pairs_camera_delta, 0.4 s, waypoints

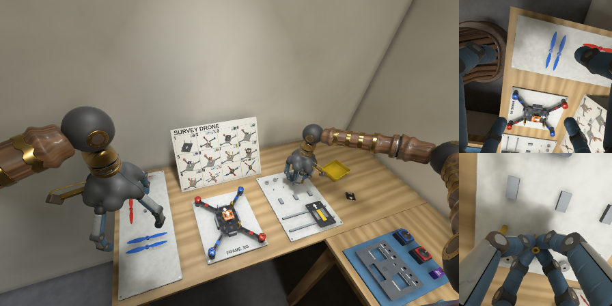R 322 130 1078, -5 73 68, -98 -17 10, 7, tips 0 -13 178, 13 0 179, 0 13 178, -13 0 179. L -269 165 584, -6 74 67, -97 -20 13, 150, tips 0 85 179, 85 0 179, 0 -85 179, -85 0 179. Base. Camera 852, 6 -73 -68

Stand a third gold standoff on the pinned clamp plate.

R: position x=-106 y=-4 z=-75 rotation rx=-1.5 ry=+18.9 rz=+17.6 grip=-7 thumb thumb_x=+0 thumb_y=+5 thumb_z=-3 index index_x=-9 index_y=+0 index_z=-4 middle middle_x=+0 middle_y=-7 middle_z=-4 ring ring_x=+9 ring_y=+0 ring_z=-5 | L: position x=-1 y=+0 z=+0 grip=+1 thumb thumb_x=+0 thumb_y=+0 thumb_z=+0 index index_x=+0 index_y=+0 index_z=+0 middle middle_x=+0 middle_y=+0 middle_z=+0 ring ring_x=+0 ring_y=+0 ring_z=+0 | base forward=+0 left=+0 turn_left=+0.0
